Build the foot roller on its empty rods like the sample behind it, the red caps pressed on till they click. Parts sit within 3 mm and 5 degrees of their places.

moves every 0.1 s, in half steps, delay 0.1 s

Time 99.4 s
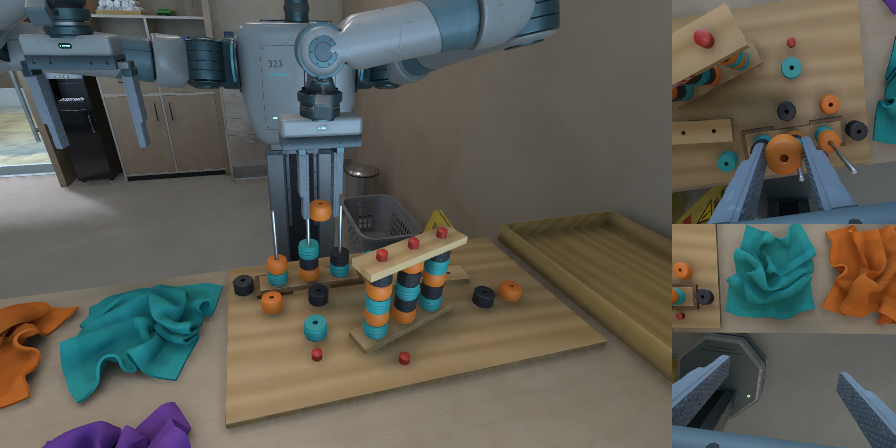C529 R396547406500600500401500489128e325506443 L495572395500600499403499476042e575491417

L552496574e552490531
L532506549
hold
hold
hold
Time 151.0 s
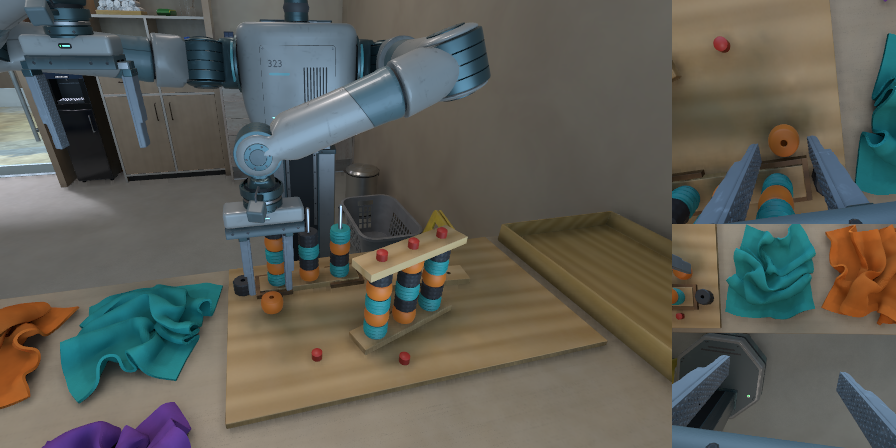C529 R396547406500600500401500489128e325506443 L471607382500600499403500475056e547510407

L501550502
L502556500
L500546500
L501532502
hold
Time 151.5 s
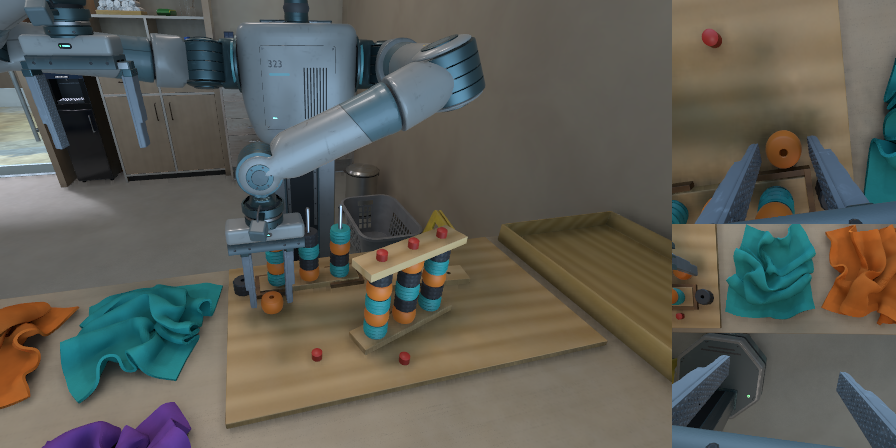C529 R396547406500600500401500489128e325506443 L471616382500600500403500475056e545515406

hold
L501500502
L501500502500500500460
L501498502500500500460
L501498502500500500460
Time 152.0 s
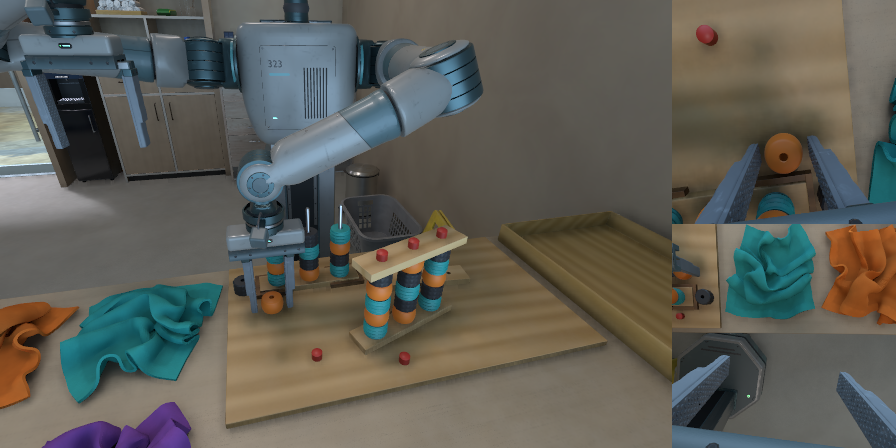C529 R396547406500600500401500489128e325506443 L471618382500600499403500475052e545516406

L501498502500500500490
L501494502500500502490
L502478500500500502490
L504454501
L512420501500500500500
L524394502
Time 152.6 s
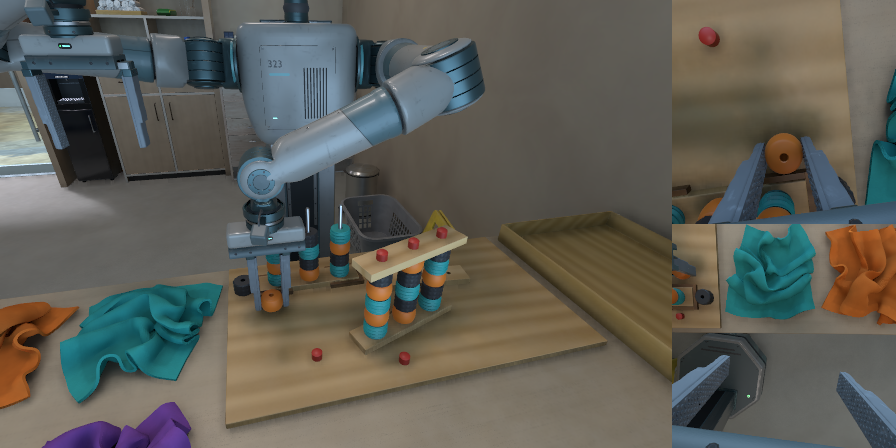C529 R396547406500600500401500489128e325506443 L471615382499600499403499475041e547513406

L540374505
L551368510
L555366521e558414526
L554366531e557414530
L547368546e554416533
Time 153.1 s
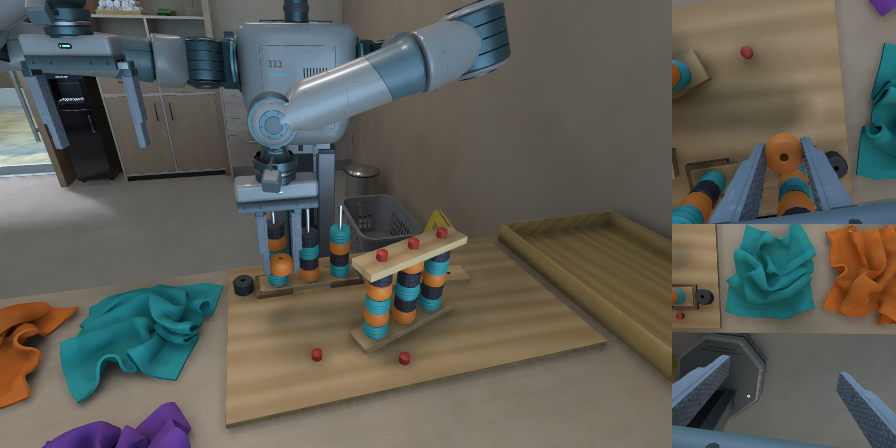C529 R396547406500600500401500489128e325506443 L478593382499600499403499475041e555500409

L543376560e551420537
L536404574e546436533
L530434583e538450530
L522470581e528472519
L516494572e518484512
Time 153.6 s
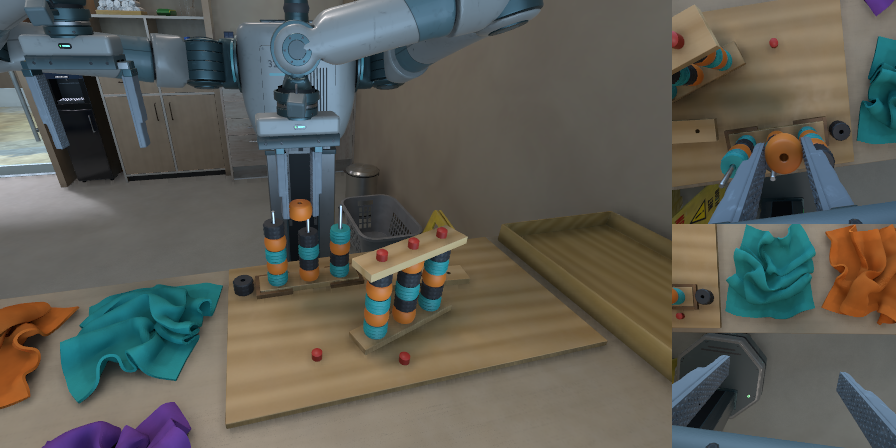C529 R396547406500600500401500489128e325507443 L486571395500600499403499475041e567484417

L509504547
L506504528
L503502513502500500500
hold
hold
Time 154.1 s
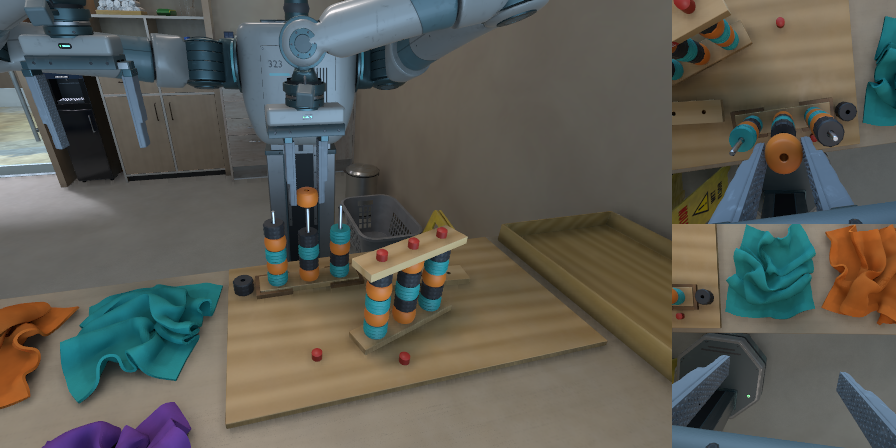C529 R396547406500600500401500489128e325507443 L487571402500600499403500475041e568482418

L501498502
hold
L501502502
L501508502
L503512503
L503514503
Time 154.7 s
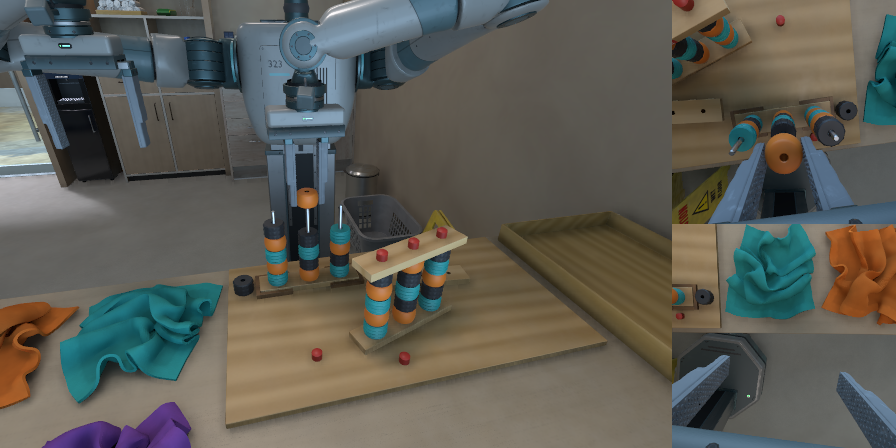C529 R396547406500600500401500489128e325506443 L487572403500600500403500475041e568483418

L501516502
L501516502
L501512502
hold
hold
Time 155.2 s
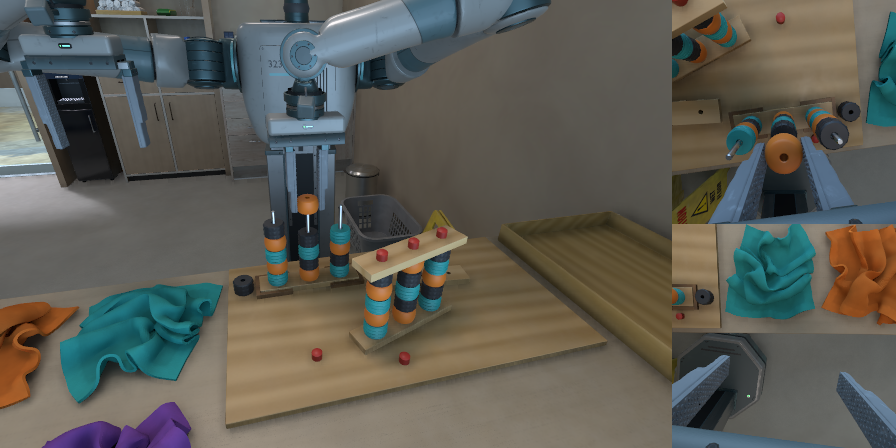C529 R396547406500600500401500489128e325506443 L487575403500600500403500475041e568485417

hold
hold
L501526502
L501552502
L501566502
L502560500
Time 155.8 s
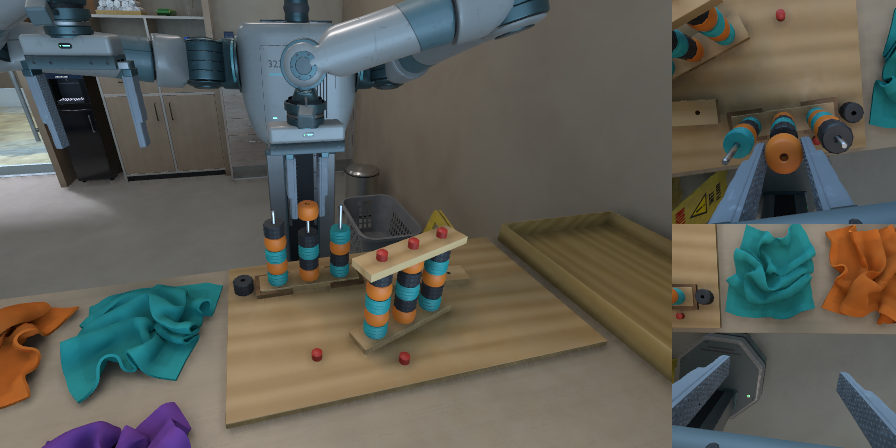C529 R396547406500600500401500489128e325506443 L487582403500600500403500475041e568489416

L502538500
L501520502
hold
hold
hold
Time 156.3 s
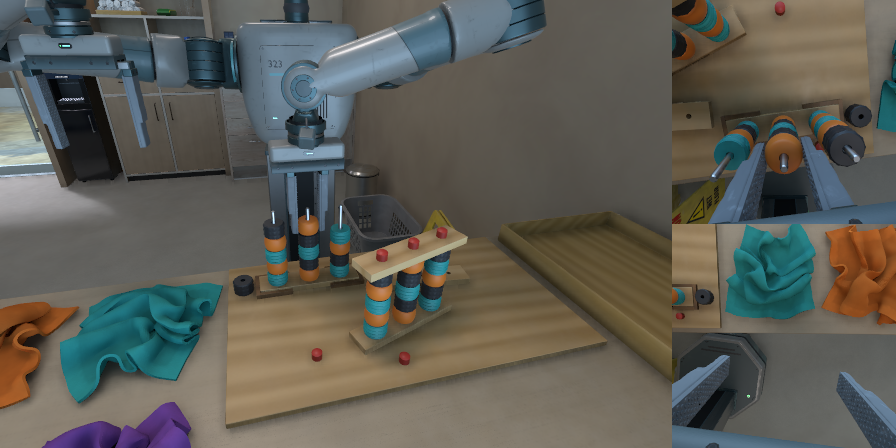C529 R396547406500600500401500489128e325506443 L487587403500600500403500475041e567492414

hold
L501498502500500500515
hold
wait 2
L500490510
L496476526500498500500e493478504
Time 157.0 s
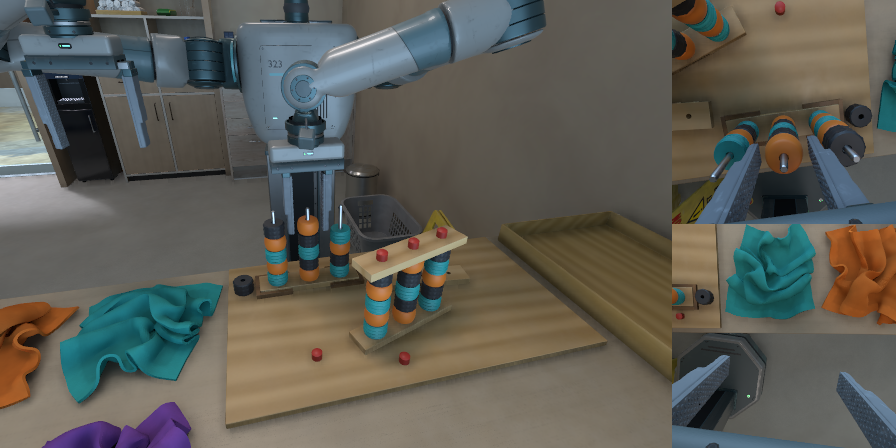C529 R396547406500600500401500489128e325506443 L487587403500600500403500475056e567492414

L484464543496490499500
L470456559492476498500
L457462560491464496500
L449474552489454495500
L446490537489450493500
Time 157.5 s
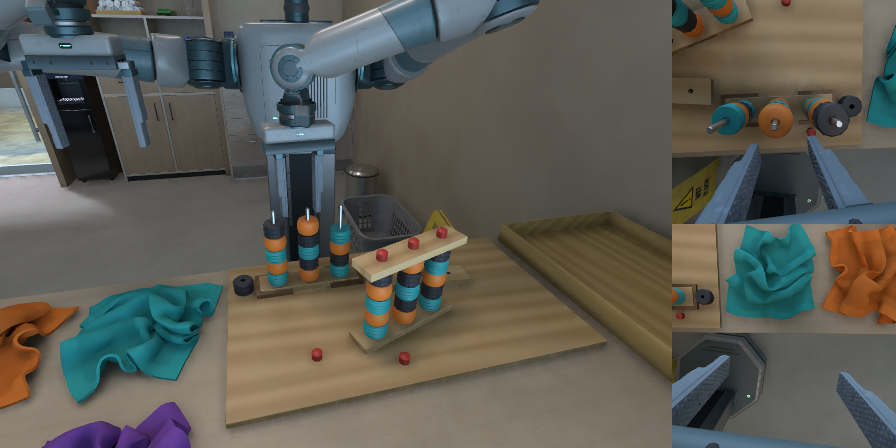C529 R396547406500600500401500489128e325506443 L482580411501600496407500463056e563485415

L445502524489450493500
L446512512489450493500
L446520504489450493500e399490493
L448526496490448491500
L449528490490448491500
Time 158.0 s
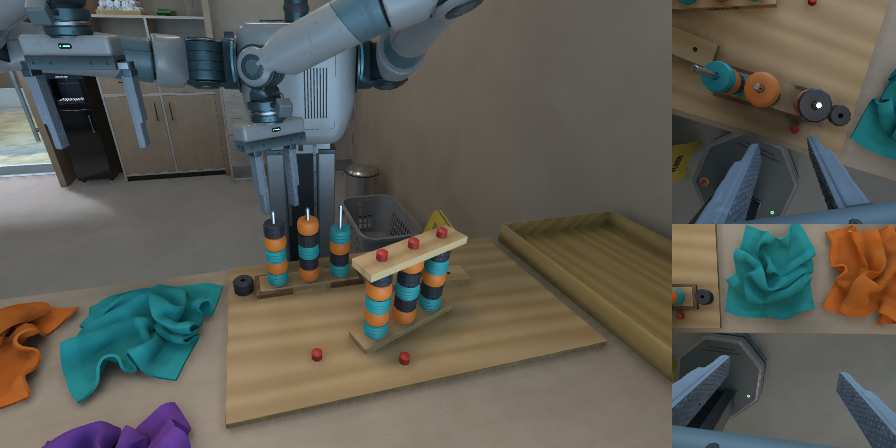C529 R396547406500600500401500489128e326506443 L470582414510599490427500431056e540480414

L452530485490448489500
L458530480490450489500
L461530474492450490500
L466528471492450490500
L470528470493450488500
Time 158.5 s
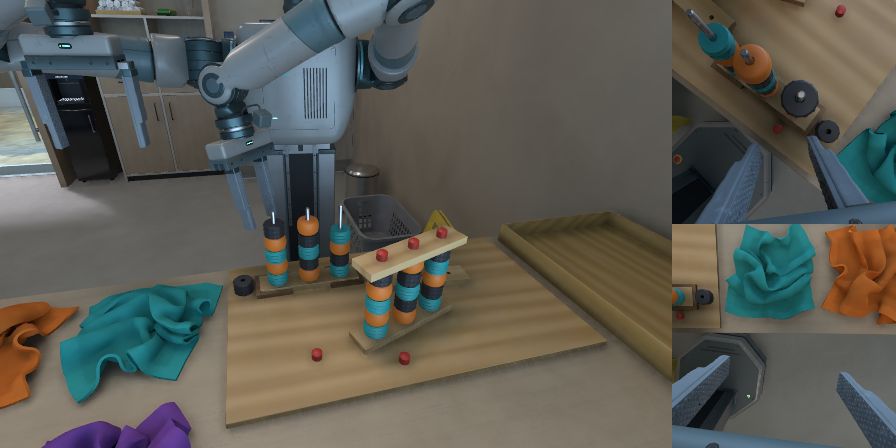C529 R396547406500600500401500489128e326506443 L462588410520598490452501412056e526482413

L474530469495450488500
L479530468495450488500
L481530467497450487500
L483530467497450487500e450564492
L485534468497450487500e460582488
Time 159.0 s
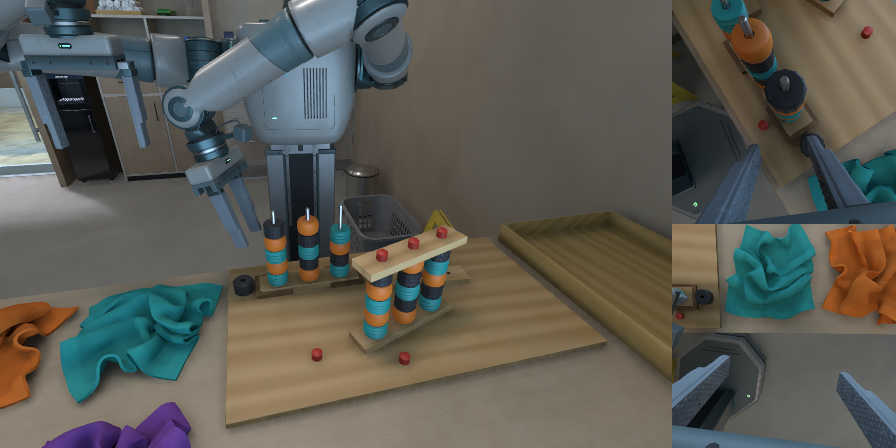C529 R396547406500600500401500489128e326506443 L457594403531595496485501401056e513488413

L489538467499450487500e468594486
L492544465499450487500e465598490
L493546468501456488500
L495546470500466492500e467576498
L495536478499478494500e477562501
